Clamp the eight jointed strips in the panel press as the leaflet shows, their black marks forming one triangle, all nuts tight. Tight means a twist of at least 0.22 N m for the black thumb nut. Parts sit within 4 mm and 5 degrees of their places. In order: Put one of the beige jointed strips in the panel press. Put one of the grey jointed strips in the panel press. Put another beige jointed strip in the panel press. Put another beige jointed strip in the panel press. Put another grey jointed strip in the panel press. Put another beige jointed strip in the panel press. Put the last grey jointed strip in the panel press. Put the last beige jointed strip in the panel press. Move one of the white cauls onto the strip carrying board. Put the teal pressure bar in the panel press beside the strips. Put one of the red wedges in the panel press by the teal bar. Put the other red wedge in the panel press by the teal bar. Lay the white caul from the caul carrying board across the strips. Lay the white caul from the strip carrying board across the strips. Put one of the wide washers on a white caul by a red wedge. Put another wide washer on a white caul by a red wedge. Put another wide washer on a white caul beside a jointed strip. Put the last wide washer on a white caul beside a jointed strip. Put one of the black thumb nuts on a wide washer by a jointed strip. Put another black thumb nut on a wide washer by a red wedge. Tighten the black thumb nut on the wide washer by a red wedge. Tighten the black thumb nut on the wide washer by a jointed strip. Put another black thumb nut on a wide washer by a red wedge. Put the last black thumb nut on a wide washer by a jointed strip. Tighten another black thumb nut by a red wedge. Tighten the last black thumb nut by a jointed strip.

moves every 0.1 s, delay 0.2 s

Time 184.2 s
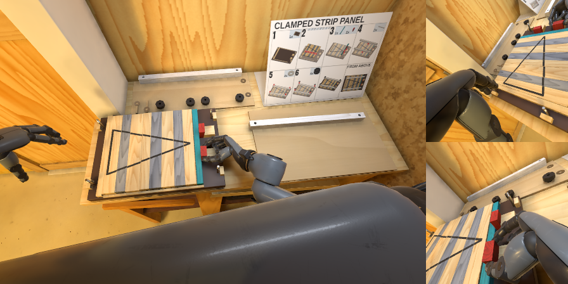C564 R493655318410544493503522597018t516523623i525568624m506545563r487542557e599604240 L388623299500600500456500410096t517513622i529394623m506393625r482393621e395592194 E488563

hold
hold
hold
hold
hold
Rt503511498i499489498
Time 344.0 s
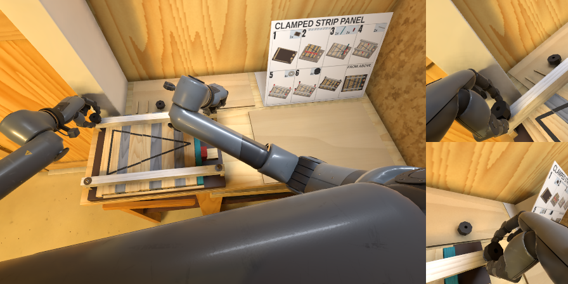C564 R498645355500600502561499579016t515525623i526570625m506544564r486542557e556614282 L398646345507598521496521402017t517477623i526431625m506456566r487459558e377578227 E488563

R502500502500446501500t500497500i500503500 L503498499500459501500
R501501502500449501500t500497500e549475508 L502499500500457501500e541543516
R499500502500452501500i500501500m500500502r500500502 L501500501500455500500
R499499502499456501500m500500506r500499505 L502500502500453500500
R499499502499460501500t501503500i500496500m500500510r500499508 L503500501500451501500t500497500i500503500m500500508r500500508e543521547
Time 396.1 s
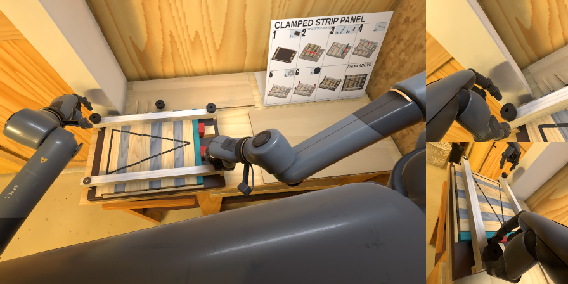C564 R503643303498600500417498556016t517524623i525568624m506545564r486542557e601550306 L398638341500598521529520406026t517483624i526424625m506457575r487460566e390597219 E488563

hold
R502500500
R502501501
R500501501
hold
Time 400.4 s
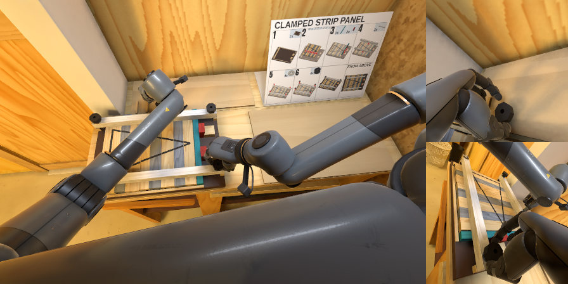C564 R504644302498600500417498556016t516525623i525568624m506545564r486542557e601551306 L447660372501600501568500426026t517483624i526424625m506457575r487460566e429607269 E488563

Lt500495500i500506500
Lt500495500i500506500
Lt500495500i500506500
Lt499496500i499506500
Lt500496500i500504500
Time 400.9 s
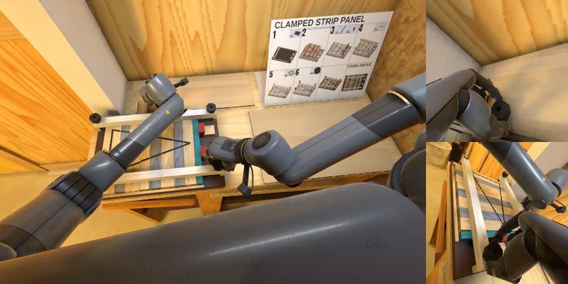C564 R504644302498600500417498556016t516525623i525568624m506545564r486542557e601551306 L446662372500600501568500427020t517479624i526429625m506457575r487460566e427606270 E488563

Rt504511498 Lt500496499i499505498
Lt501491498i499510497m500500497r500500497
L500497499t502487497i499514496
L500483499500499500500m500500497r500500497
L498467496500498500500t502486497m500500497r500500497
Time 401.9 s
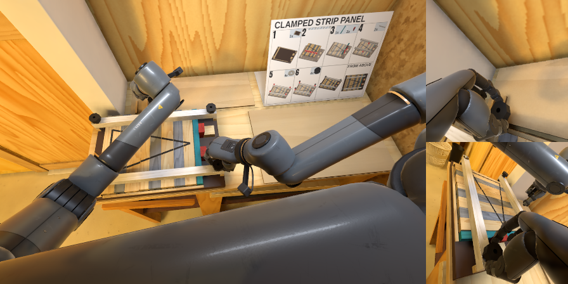C564 R503644302497600500417498556016t517525623i525568624m506545564r486542557e601551306 L444648367501600501573500431015t516476623i525433625m506456569r487460561e423608265 E488563

L468497440499478500500e493512457
L469497439499478500500m500499497r500499498e495509457
L469496439499478501500
L469496439498478501500
L469497439498478500500e510506455
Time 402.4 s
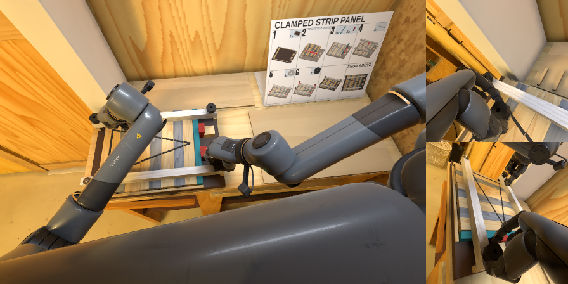C564 R504644302498600500417498556016t517524623i525568624m506545564r486542557e601551306 L426642333501600502595500468015t516477623i525433625m506456565r487459558e417615242 E488563

L469497440499478500500e529509453
L470497442499478501500e539508456
L476500451499482501500e538504466
L483502465499487501500e527501477
L490502481499492501500
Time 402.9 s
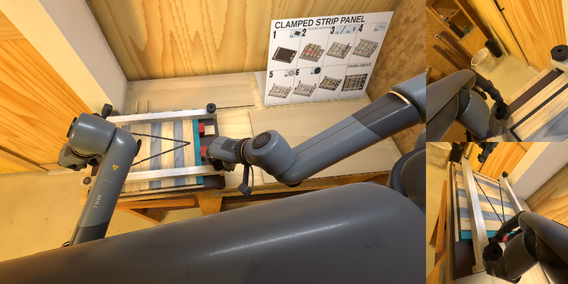C564 R504644302498600500417498556016t517524623i525568624m506545564r486542557e602551306 L411640304501600501600499504016t516477623i525433625m506455564r487458556e427618217 E488563

hold
L499501499t504486497r500499500
hold
hold
hold
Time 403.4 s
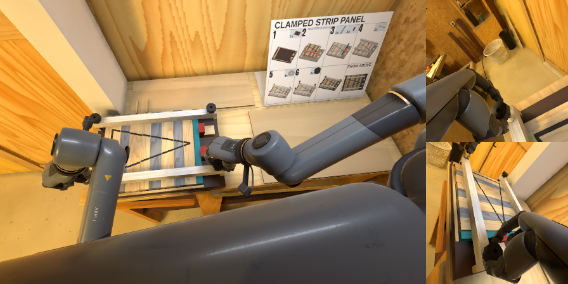C564 R504644302498600500417498556016t517525623i525568624m506545564r486542557e601551306 L404640291499600500598500520016t516477623i525433625m506455564r486458556e434619210 E488563

L500501499500500499500
L498503500499500498500
L498504500499500498500
L499505500
L500505500
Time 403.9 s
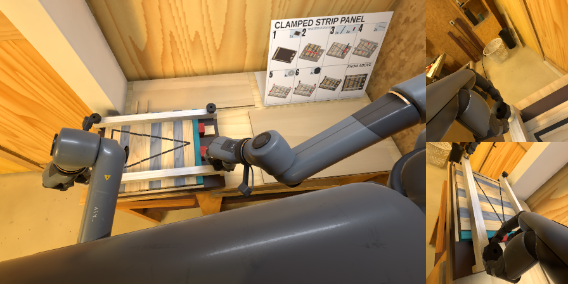C564 R504644302498600500417498556016t517525623i525569624m506545564r486542557e601551306 L404641291501600500598499520016t517477623i525433625m506455564r486457556e434619211 E488563

L500503500
hold
L500501500
hold
L499501500
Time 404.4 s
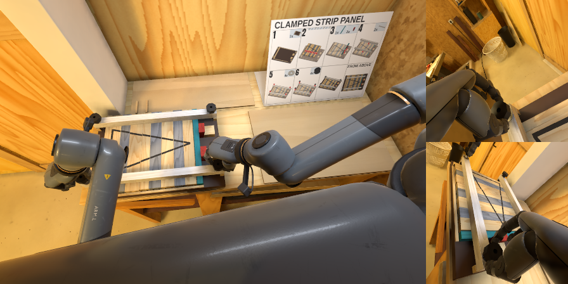C564 R504644302498600500417498556016t517525623i525568624m506545564r486542557e601551306 L404643291502600499598499520016t517477623i525433625m506455564r486457556e434619211 E488563

hold
L499500498
L500500498
L501501498
hold
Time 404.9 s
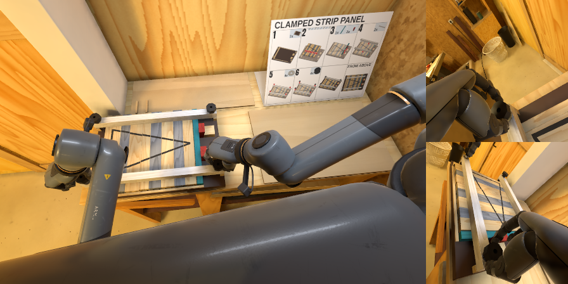C564 R504644302498600500417498556016t517525623i525568624m506545564r486542557e601551306 L404644291502600499598499520016t517477623i525433625m506455564r486457556e434619210 E488563

L501501500
L501500501
L500500501
L499501501
hold
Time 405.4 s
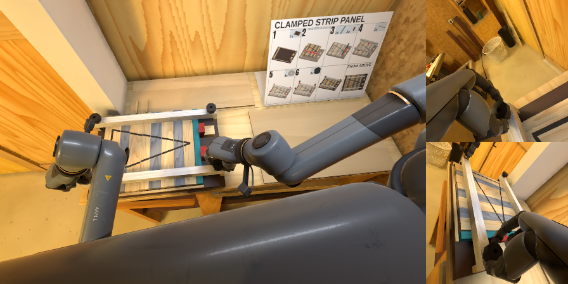C564 R504644302498600500417498556016t517525623i525568624m506545564r486542557e601551306 L404644291501600499598499520016t517477623i525433625m506455564r486457556e435619210 E488563

L499501499
hold
Rt502511498 L500500499
L500500499
hold
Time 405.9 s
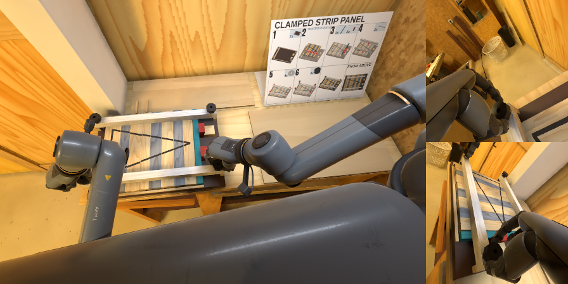C564 R504644303498600500417498556016t517525623i525569624m506545564r486542557e601551306 L404645291502600499598499520016t517477623i525433625m506455564r486457556e434619210 E488563

L500501500
L500502500
L500503500500500499500
L500505500
R500500500 L500500500500500500500
hold
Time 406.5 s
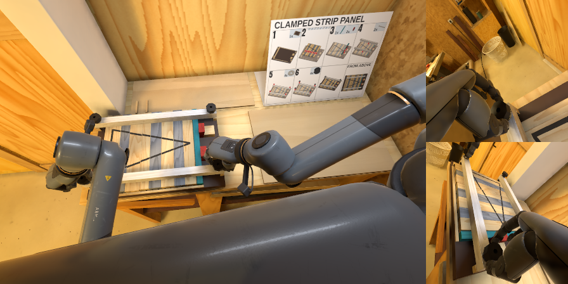C564 R503644303498600500417498556016t517525623i525569625m506545564r486542557e601551306 L404645291502600500598498520016t517477623i525433625m506455564r486457556e435619210 E488563

hold
L500500500
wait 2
R500500500500507500500 L499500501500522500500
R500500499500514500500 L499500501501544500500
R500500499500516500500 L499500501501552500500e460470449
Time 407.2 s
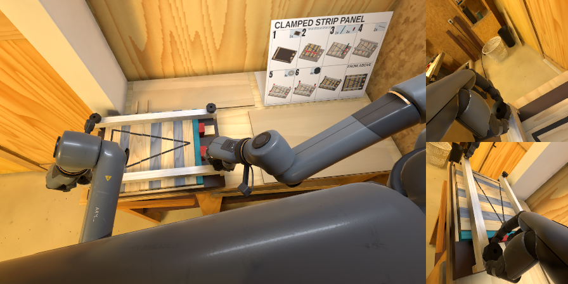C564 R504644303498600500417498556016t517525623i525569625m506545564r486542557e601551306 L404645291502600499598499520016t517477623i525433625m506455564r486457556e435619210 E488563

R500500499500516500500 L499501501501552500500
R500500500500516500500 L499501502501552500500
R500500500500516500500 L500501502501551500500
R500500500500516500500e490515505 L500501502501550499500e454448479
R500500500501516500500 L500501503501548499500
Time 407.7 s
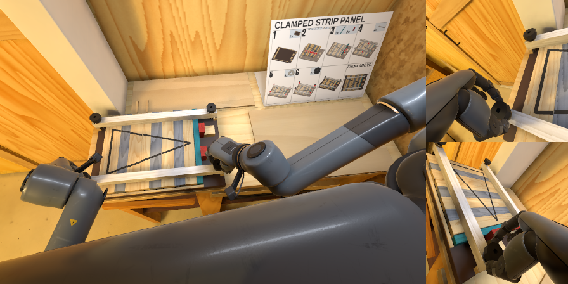C564 R504644303498600500436498577016t516525623i525569625m506545564r486542557e600558307 L403645292501600499576499435016t517477623i525433625m506455564r486457556e415603187 E488563

R499500500501516499500 L500501503501544500500
R500500500500515499500 L500500502501538500500
R500500500500510500500 L500500502501523499500
hold
hold
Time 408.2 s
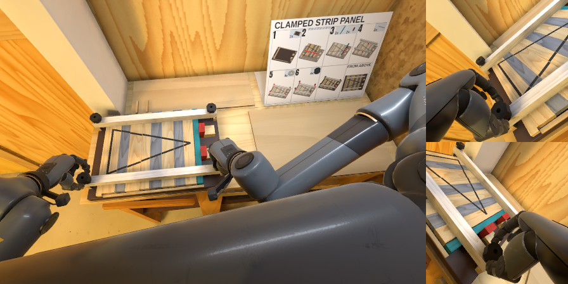C564 R504644303499600501461498592016t516525623i525569625m506545564r486542557e595567308 L403645293500600499501499400016t517477623i525434624m506455564r486457556e390574184 E488563

Lt501485497i499511497
hold
R500499500 L500499501
R500498500 L500498501
L500498501
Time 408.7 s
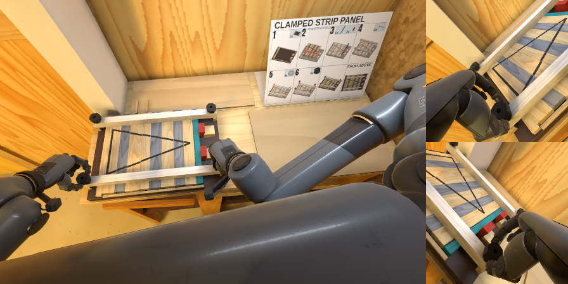C564 R504644302499600501464498593016t516525623i525569625m506545564r486542557e595568308 L403645293501600499494500400017t517478623i525434625m506455564r486457556e388570185 E488563

hold
hold
L500498501
L500497501
hold
Rt504511498i499487497
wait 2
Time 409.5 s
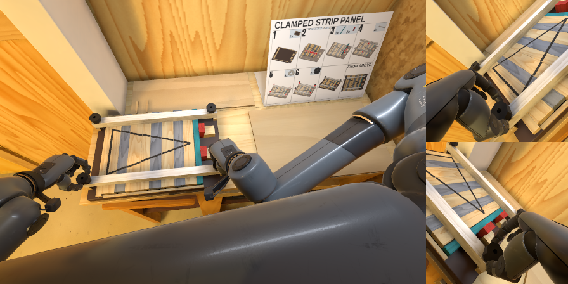C564 R504644302499600501464498593016t516525623i525568625m506545564r486542557e595568308 L403645293501600499495499400017t517478624i525434625m506455564r486457556e388570184 E488563

hold
L500500500
hold
L500499500
hold
L500500500
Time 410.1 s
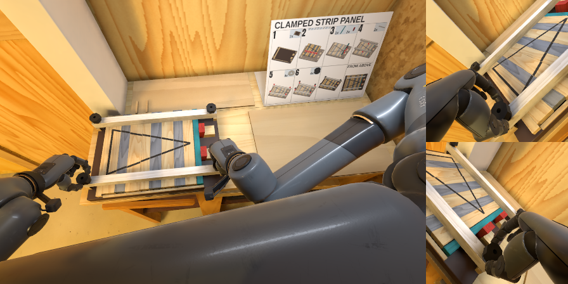C564 R504644302499600501464498593016t517524624i525568625m506545564r486542557e595568308 L403645293501600500495500400016t517477624i525434625m506455564r486457556e388570184 E488563

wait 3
Ri499488497 Lt502486497
R499499500t501505499i499494499 L500498501500501500500t501493499i500505499
Rt500499500i500501500 L500497501500498500500t500501500i500499500
L500498500500483500500
R500499500499499500500t500499500i500502500 L500499499500465500500t500501500i500498500
R501500500499498500500t501499500i500502500 L501500498500455500500t500501500i500498500
R501501500500498501500t501497500i500503500 L502500498500450500500t501502500i500497500e553558506
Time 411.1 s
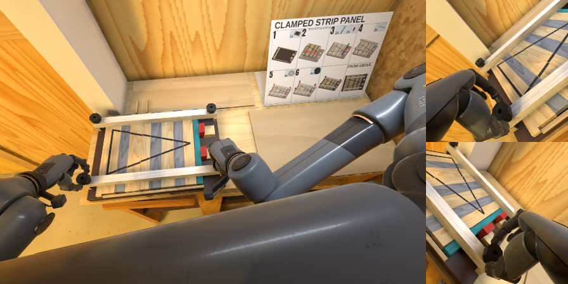C564 R504644302499600501464498593019t516522624i526569625m506545564r486542557e595568308 L403644293501600499505499400019t516480624i525433625m506455564r486457556e392575182 E488563

R501502501500498500500t501496500i501503500 L502501498499446500500t501503500i500497500
R500501501499498500500t500497500m500499504r500499504 L502502498499447501500t500501500i500497500m500500501
Rt500499500m500499507r500499505e508508490 L502501499500466501500i500497500m500501505r500501505
R500500500m500498507r500499505e514519480 Lt500499500m500500506
Rm500500506r500499505e515523475 L501500498499498500500m500500506r500501505
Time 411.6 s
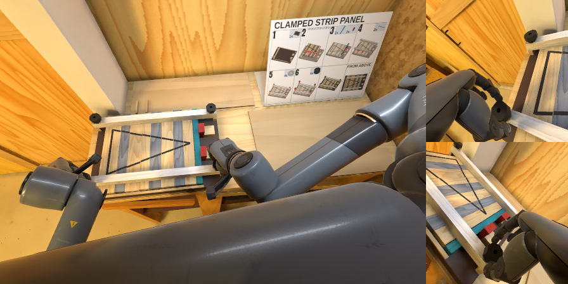C564 R503644302498600500460499592024t517519624i526573625m506544566r487542559e595567308 L403645292501600501586499449024t517482624i526428625m506456564r486457556e419605187 E488563

R501500498m500501505r500499505e513522474 Lm500500506r500501505
Re511522473 Lm500500505r500501505
Re509524471 L500501501r500501504
Rm500500501r500500501e507524470 Lm500500502
Re505523469
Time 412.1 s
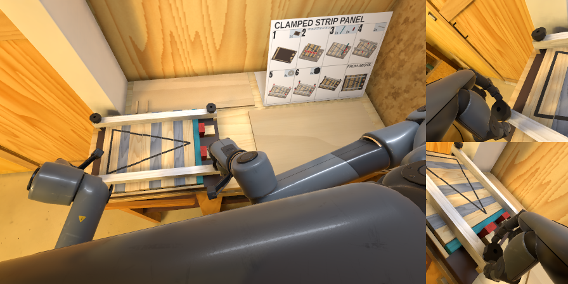C564 R504644303498600500460500592024t517519624i526573625m506544574r487540566e603578295 L404645292501600501588499453024t517482624i526426625m506456574r487459565e422608190 E488563

R500500499e504522468
Re502522467
R500501499e499522465
Re497522463
Re495521462
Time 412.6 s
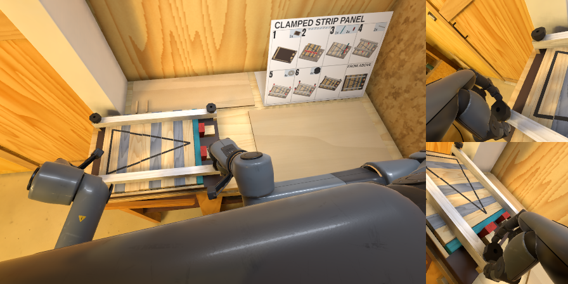C564 R504644303498600500460500592024t517519624i526573625m506544575r487540566e605590278 L404645292501600500588499453024t517482624i526426625m506456575r487460566e422608190 E488563

R500500499e492520461
Re489519459
Re486517458
Re483516458
R500501500500500499500t500504500i500496500e482513462 L500500500500495500500t500496500i500504500
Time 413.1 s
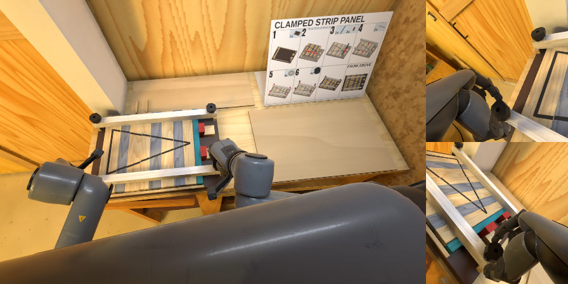C564 R504644302498600500460499592024t517519624i526573625m506544575r487540566e602601257 L404645292501600500588499453024t517482624i526426625m506456575r487460566e422608190 E488563

Rt500505500i500494500e488508477 L500501500500475500500t500494500i499505500
R500500500t500505500 L502501500500460500500i499505500
R501501501500499500500t500501500i500498500 L503500501500470501500t500499500i500501500
R501501500500502500500t500503499i500494498m500500499r500500499 L502500501499492501500t501497499i500504499m500500499r500500499e503504508
R500500498500518500500t500507498i499491497m500500497r500500497 L500500499500518500500t501493498i499508498m500500497r500500497
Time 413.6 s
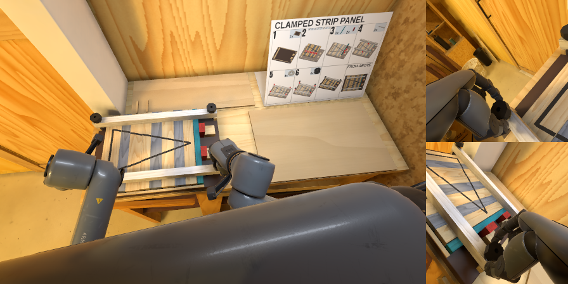C564 R504644303498600500460499592018t517523624i526571626m506544575r487540566e596607243 L404645292501600501599499483018t516477624i526430625m506456575r487460566e430614199 E488563

R499499496500535500500t500509498i499489497 L498500498500537500500t501491498i499511497
R498499495501544499500i499490498m500500497r500500497 L498500497501544500500m500500497r500500497e463467460
R499499496501544499500t502508499i499489498m500500497r500500497e441518472 L498499498501544500500t500491498i499510497m500500497r500500497
R499499497500532499500m500500497 L498499499501544500500i499510498m500500497
R500499498500520499500t503506499m500500497r500500497 L498499500501544500500m500500497r500500497
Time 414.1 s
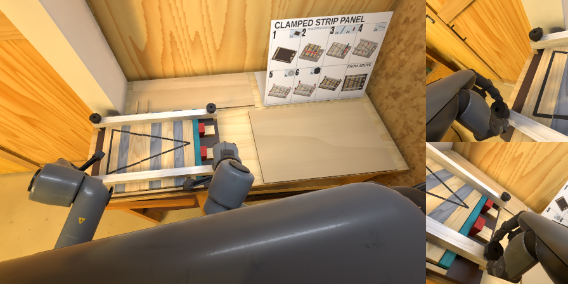C564 R504644302499600501511499599015t515526623i526570625m506544572r487540563e581613233 L404645292501600501582500443015t518475623i526431625m506456571r487459563e421607189 E488563

R500500498500517499500m500500497r500500497 L498499500501542500500m500500497r500500497
R500500498500520500500m500500497 L498499500501539500500e455448497
R499500497500530500500m500500497r500501498 L497500500501537500500t500490498m500500497r500499498
R499500497500535499500t500505499i499492498 L497499501501532499500t500493499i500506499m500500498
R499500498500523499500t500501500i500498500m500500501r500500501 L497499501501519499500t500498500i500502500m500500501r500500501
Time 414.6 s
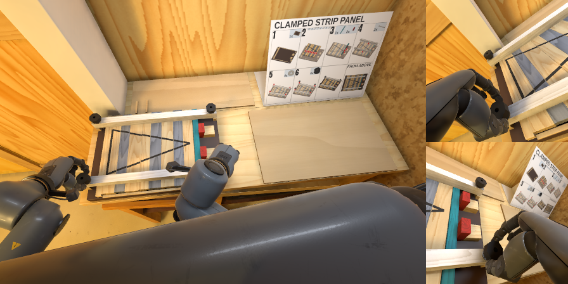C564 R504644302499600501547499588015t517526623i526570625m506544567r487540559e562617227 L403645292501600500526500403016t517476623i525432625m506456567r487459559e398583180 E488563

R500500498500504499500t499499500i500501500m500500502 L497499500501504500500t500501500i500499500
R502500499500476500500t500498500i500501500 L499499499501487500500i500498500
R503500501500455501500t500498500i500501500e561499509 L501499499500475500500t499502500i500498500
R503500501499448501500t500497500i500502500 L503499499500468501500t500502500i500498500
R501500502499451501500t500497500i500502500 L503499500499466501500i500498500
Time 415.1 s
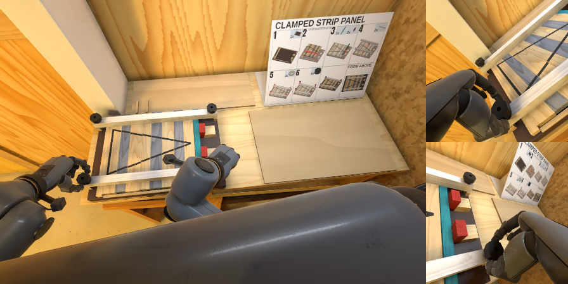C564 R504644301500600501555499584018t517524623i526573626m506544567r487541559e556617225 L403645292503600501510501400018t517478623i526430625m506456567r487459559e392573182 E488563

R499499502500461501500t500497500i500501499e551486517 L501500500499464500500i500498500e539543506
R498499501500471501500 L499501500499462500500i500499500
R498499501500474501500t500498500m500500502r500500502 L499500500500461500500m500500502r500501502
R500499502500474501500i500499500m500500505r500500504 L501499500500461501500t500501500m500500504r500501504
R501499502500472501500m500500505r500500505 L503499500499460501500m500500505r500500505e532534533
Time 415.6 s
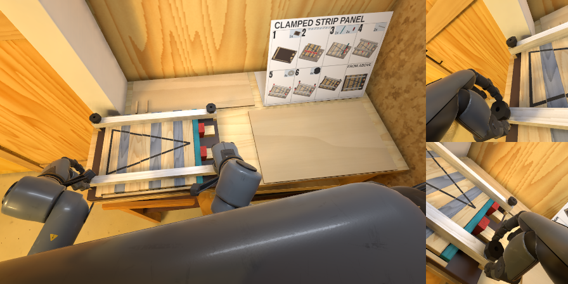C564 R504644302499600500484500599023t517521623i526575625m506544567r487541560e585612233 L403645292502600501569500428021t517479623i526427625m506456568r487459559e413597182 E488563

R501500502500470501500t500503500i500497500m500500505r500500505 L503500500499459500500t500497500i500504500m500500506r500500506
R500500502499468500500t500504500i500495500 L502500501499460500500t499495500i499506500m500500504r500500504
R500499502499469500500m500500502r500500502e530473538 L501500501498464500500i500501500r500500502e525520540
R500499501500480501500t500503500i500501500 L501500500498478500500t500499500i500503499
R501500500500495501500i500497499 L501500500499495500500t501497499i500507498m500500498r500500498
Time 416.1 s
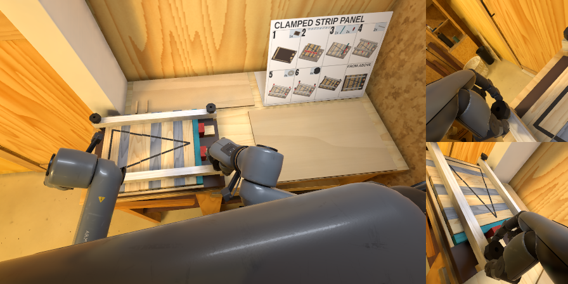C564 R503644302499600499433500574019t517523623i526572625m506544574r487540566e601602247 L404645292500600502600500494018t517477623i526429626m506456575r487460567e431615199 E488563

R500500498500514500500t500505499i499493498m500500497r500500498 L499500498500514500500t501493498i499511497m500500497r500500497
R500500497500529500500t501509498i499489498r500500497 L499500498501528500500t500494499i499510498
R500500497500535500500m500500497 L499500498501534500500t500494499m500500497r500500497
R500500497500537499500m500500497r500500497e461525466 L499499498500536500500t500493499i499509498m500500497r500500497e470475465
R500500498501538499500i499490498m500500497r500500497 L499500499500536500500t500491499i499510498m500500497
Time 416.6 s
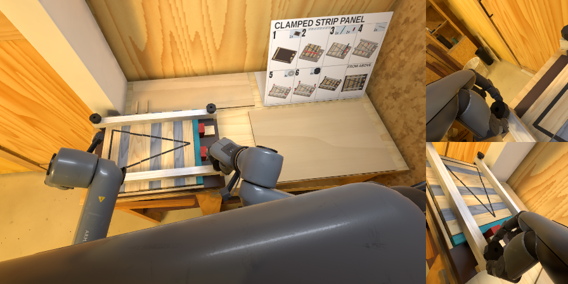C564 R504644303498600499446499584015t516526623i526571625m506544572r487540564e601603246 L404645292500600501598500479015t517475623i526431625m506456572r487460564e430615199 E488563

R499500498501539499500m500500497 L499500500501535500500t500491498m500500497r500500497
R499500497500541499500m500500497r500500497e449518479 L499500499501534500500m500500497e469468475
R499500497500538499500m500500497 L498500499501534500500
R499500498500528499500 L498500500501533500500m500500497r500499498
R500500498500519499500m500500497r500501498 L498500500501532500500
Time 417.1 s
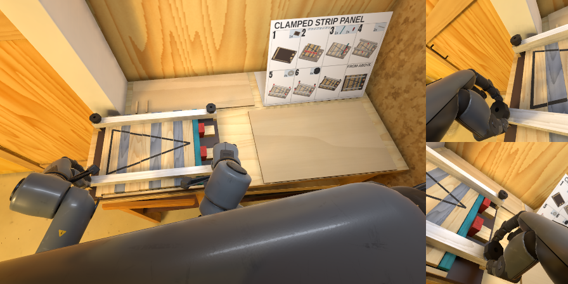C564 R504644302498600501508500600015t516526623i526570625m506544568r487540561e577614230 L404645292501600501570500428015t517475623i526431625m506456568r487460560e414600184 E488563

R501500498500517499500 L498500500501531500500
R501500498500520499500 L498500500501529500500m500499498r500499498
R500500498500529499500m500501499r500501498 L497500501501527500500
R499500497500533499500 L497500501501524500500e466457514
R499500497500522499500 L498500501501515500500
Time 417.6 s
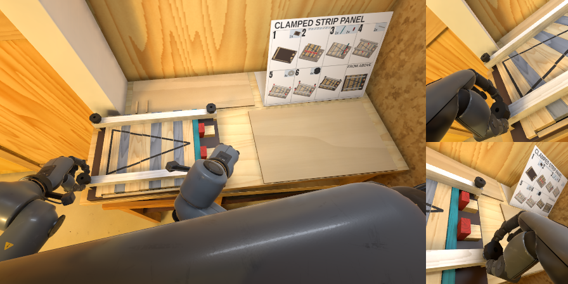C564 R504644302500600501553499585015t517526623i526570625m506544564r487542558e561617226 L403645292502600501514501401016t517476623i525432625m506455564r487458557e397580180 E488563

R500500498
R501500498500502500500 L498499500
L498500500500500500500
hold
hold
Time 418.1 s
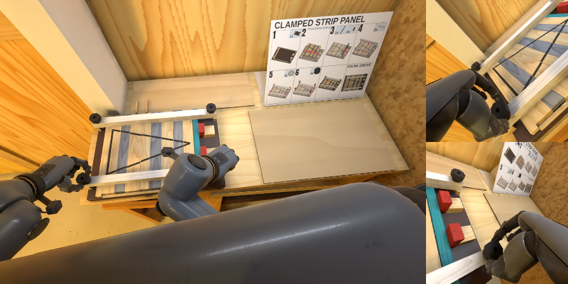C564 R503644302500600502574499568015t517526623i526571625m506545564r486542556e549617224 L403645292502600501496501400016t517476623i525432625m506455564r487458556e388569184 E488563

R500500500500500500500 L500500500
hold
L499500500
R500500499
R500500500 L500500500
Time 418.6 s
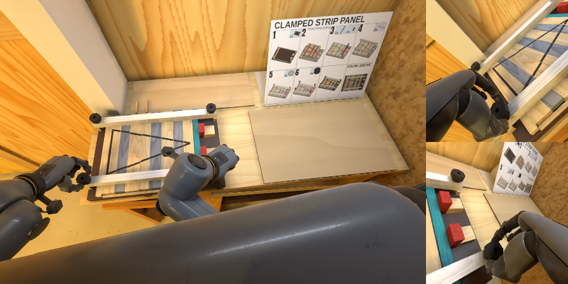C564 R503644302500600502574499568015t517526623i526570625m506545564r486542556e549617225 L403645292502600501496501400016t517476623i525432625m506455564r487458556e388569184 E488563

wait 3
R500500499t500506499i499491498r500501500 L499500500i499508498r500499500
R501500498499498500500t500503499i500496499 L497500500500498500500t500496499i500504499
R502500499499482500500t500499500i500501500r500499500 L498500500500485500500t500501500i500499500r500501500
R502499500500464500500t500499500r500499500 L499500499500471500500r500501500
R502499501500456500500t500498500i500502500 L501499498500462500500t500501500i500498500
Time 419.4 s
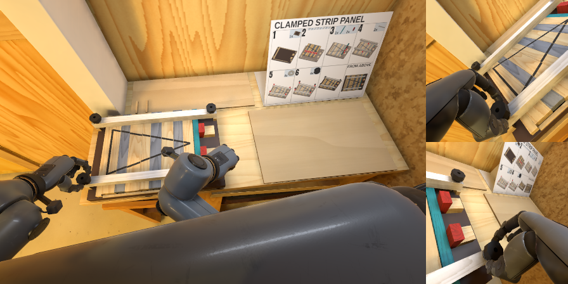C564 R504644302500600501573499568016t517526623i526570625m506545564r486543556e550617224 L403645292503600501497501400016t517476623i525432625m506455564r486457556e388569183 E488563

R502499503500455501500t500498500i500502500e560493514 L503499499499458501500t500502500i500498500e549554501
R500499504500455501500t500498500 L503500500499456501500t500503500i500498500
R499499504500455501500 L501501500499454500500t500502500
R498499503500457501500t500498500i500499500m500499503r500499503e554480528 L501500500499452500500e541544532
R499499502500459501500t500501501i500497500m500499511r500498511 L502500500499452500500t501497501i500504500m500501511r500501510
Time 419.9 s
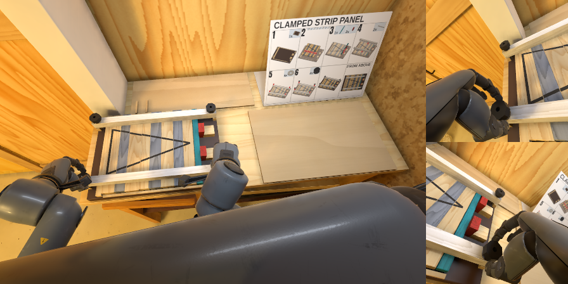C564 R504644303499600501505499600020t517523623i526574625m506545564r487542556e577614230 L403645292501600501561500421021t516479623i526428625m506455564r487458556e411597182 E488563

R499499502499462501500t500503501i500495500 L503500500499453500500t500496501i499505500
R499499502499467501500i500495500 L503500501499456500500t500495501
R500499502500480501500t500501500i500499500 L502500501499472500500t500498499i500504499
R500499501500494501500t500505499i500496499m500500499r500500499 L501500500499492500500t501496499i500508498m500500499r500500499
R499499499500513501500t500509498i499493498m500500497r500500497 L499500498499518500500t500499500i499505499m500500501r500500501e482492483
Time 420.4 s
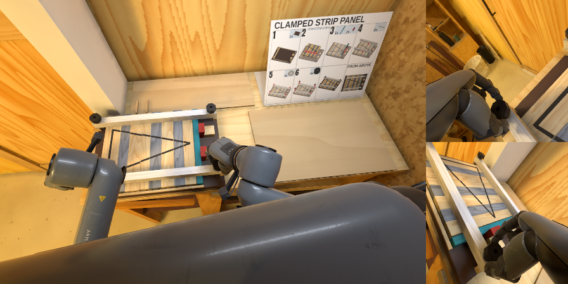C564 R503644303499600500436499577018t517522624i526570625m506544574r487540567e601603247 L404645291500600502600500496018t517477624i526429626m506456574r487460566e433616202 E488563

R499499497500528500500t501510498i500491498 L498500498500539500500t500497500i499505499
R499499497500537500500t502512498i499491498m500500497r500500497e462524465 L498500498501547500500t500493499i499508498m500500499r500500499
R499499498500542500500i499490498m500500497r500500497 L499500499501549500500t501488497i499512497m500500497r500500497
R499499498501544500500m500500497r500500497 L499500500501549500500e457456463
R498499498501545499500t504510498m500500497r500500497 L499500500501548500500m500500497r500500497
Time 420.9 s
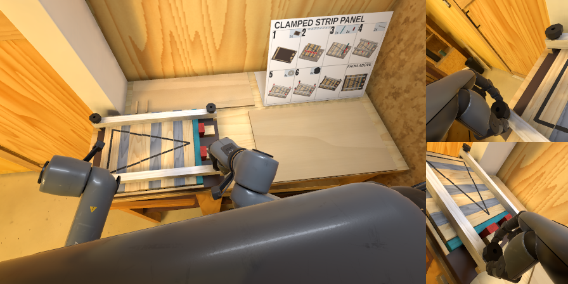C564 R504644303498600500460499592016t515524623i526569625m506544571r487540564e593608239 L404645292500600501592500461016t517476624i526430625m506456575r487459567e425610192 E488563

R498499498500546499500m500500497r500500497e441515482 L498500500501546500500m500500497r500500497
R497499498500546500500 L498500501501544499500m500500497
R497499499500545500500m500500497r500501498 L498500502501540499500t501490498m500500497r500500497
R497499499500542499500t503507498i499492498m500500498 L498500501501535499500t501492498i500508498e454443514
R497499499500528499500t501502500i500497500m500500501r500500501e466501503 L499500501501522500500t500497500i500502500m500500501r500500501
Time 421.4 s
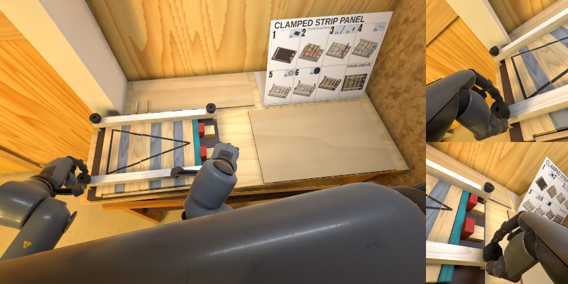C564 R504644303498600501542499591016t515525624i526569625m506544567r487540559e564616226 L403645292501600501529500404015t517475623i526431625m506456570r487459562e400585180 E488563

R498499500500508500500t500499500i500501500 L499500501501506500500t500501500i500499500
R500499501500482500500t500498500e526503507 L500499500500487500500i500498500
R501499502500461500500t500498500i500501499 L501500499500471500500t499501500i500497500
R502499501500453500500t500497500i500502500 L502499499500462500500t500502500i500497500
R502500501500452501500t500496500i500504500e564490515 L503499499500458500500t500503500i500497500e548553501
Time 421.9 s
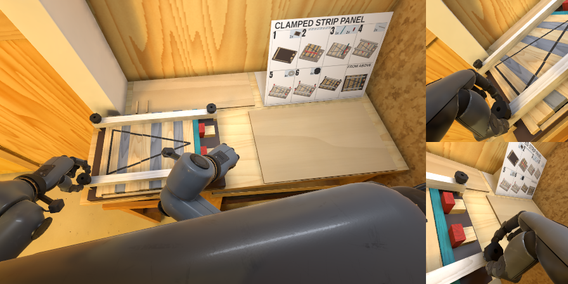C564 R504644302499600502571499571017t515524624i526571625m506544567r487540560e554617226 L403646292502600501500501400017t517477624i526430625m506456569r487459562e392574182 E488563

R501500502500452501500 L503499500499456500500
R500500503500452500500t500497500i500501500m500500501r500500501 L502500501499454500500
R500500503499454500500t501499500m500500504r500500504e556474532 L501500501499452500500t500501500m500500501r500500501
R500500502499456501500t502504500i500497500m500500508r500500507 L502500500499452500500t501496500i500503500m500500505r500500505
R500499502500461501500t502506500i500495500 L503500500499452500500t500495500i499505500m500500505
